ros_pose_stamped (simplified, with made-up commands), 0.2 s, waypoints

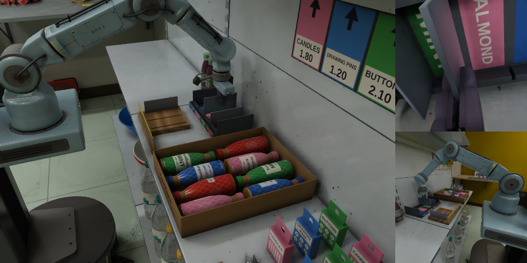R 694 5 82, 0 0 -100, 2 100 0, 3. Camera 232 -979 641, 29 79 -54, 94 -35 -1
pose: {position: {x: 0.6938, y: 0.0048, z: 0.0824}, orientation: {x: -0.008, y: -1.000, z: 0.000, w: 0.001}}
gripper: {position: 0.0026}

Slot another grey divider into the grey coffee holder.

pose: {position: {x: 0.6937, y: 0.0058, z: 0.0794}, orientation: {x: -0.008, y: -1.000, z: 0.000, w: 0.001}}
gripper: {position: 0.0000}
